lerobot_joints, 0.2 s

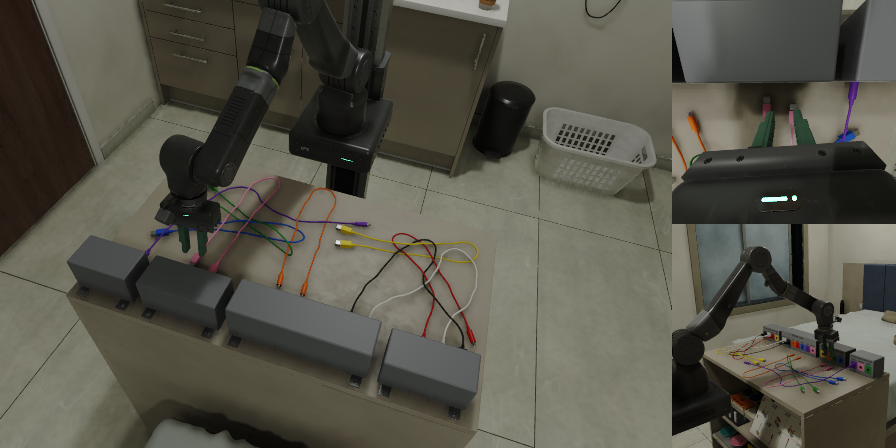R joints 8 52 68 3 50 -14, 679 -145 923, 17 2 -98, 8 -100 0, 26. Torso joints 487. Base. Camera 1232 287 1739, -66 -15 -74, -30 95 7
{"j1.pos": 8.1, "j2.pos": 52.2, "j3.pos": 68.0, "j4.pos": 3.0, "j5.pos": 50.1, "j6.pos": -14.4, "grip.pos": 24, "t1.pos": 487.4, "forward.pos": 0.0, "left.pos": 0.0, "turn_left.pos": 0.0}

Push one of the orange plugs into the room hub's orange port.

{"j1.pos": 3.1, "j2.pos": 50.0, "j3.pos": 72.5, "j4.pos": 2.6, "j5.pos": 47.7, "j6.pos": -12.0, "grip.pos": 24, "t1.pos": 487.4, "forward.pos": 0.0, "left.pos": 0.0, "turn_left.pos": 0.0}
